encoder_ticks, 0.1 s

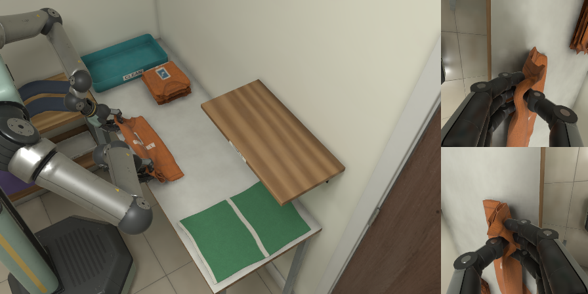R joints 47 47 -91 126 -49 -72 -42, 416 -148 824, 54 0 -84, -84 0 -54, 1, tips 0 -15 145, 23 -4 144, 0 4 148, -23 -5 145. L joints 63 37 -107 123 -66 -68 -11, 417 139 820, 53 1 -85, 85 1 53, 2, tips 0 17 145, 23 5 144, 0 -3 148, -23 3 145. Torso joints 795. Base. Camera 151 -1064 2130, 33 53 -78, 85 -53 1
2582,2581,1014,3476,1491,1224,1573,1,0,-15,145,23,-4,144,0,4,148,-23,-5,145,2766,2466,828,3446,1302,1275,1919,2,0,17,145,23,5,144,0,-3,148,-23,3,145,795,0,0,2048

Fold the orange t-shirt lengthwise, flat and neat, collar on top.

2676,2552,915,3470,1440,1244,1695,0,0,-1,139,23,-7,144,0,-6,143,-23,-7,143,2766,2467,827,3446,1304,1275,1917,0,0,5,140,23,6,143,0,7,143,-23,7,143,795,0,0,2048
